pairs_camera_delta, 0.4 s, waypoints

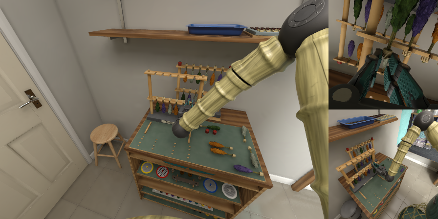R 158 -38 769, 34 -56 75, -94 -20 28, 16. Camera 647, 0 -80 -60

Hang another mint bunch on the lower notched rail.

position x=+3 y=-9 z=+12 rotation rx=-0.1 ry=+0.0 rz=+0.1 grip=-2
